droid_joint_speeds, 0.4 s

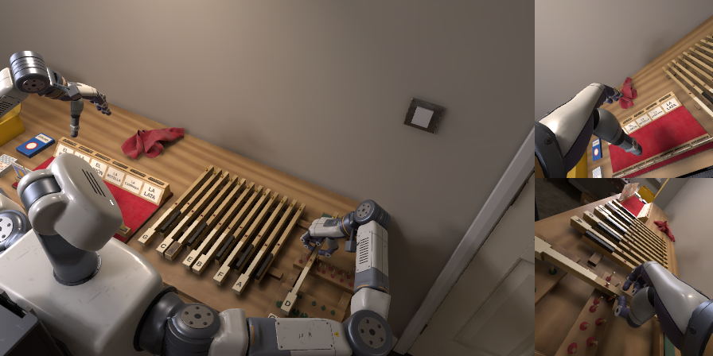R joints 67 57 -63 78 116 -87 -71, 534 -309 53, -9 5 -99, -1 100 5, 5, tips 18 32 106, 18 59 108, 7 44 69, -10 41 61, -21 40 56. L joints 111 78 -65 120 92 -100 42, 420 343 330, 0 0 -100, -100 0 0, 96, tips 15 12 123, 21 -106 124, 4 -106 125, -13 -107 122, -28 -104 102. Torso joints 592. Base. Camera -186 -459 1031, 65 29 -70, 46 -89 6

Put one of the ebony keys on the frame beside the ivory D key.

[0.02, -0.01, 0.01, 0.01, 0.00, -0.01, 0.03, 0.93, 0.000, 0.003, -0.001, -0.002, 0.004, 0.000, 0.000, 0.000, 0.009, 0.000, 0.001, 0.006, -0.001, 0.000, 0.005, 0.00, 0.00, 0.00, 0.00, 0.00, 0.00, 0.00, 0.00, 0.000, 0.000, 0.000, 0.000, 0.000, 0.000, 0.000, 0.000, 0.000, 0.000, 0.000, 0.000, 0.000, 0.000, 0.000, 0.000, 0.000, 0.000, 0.000]
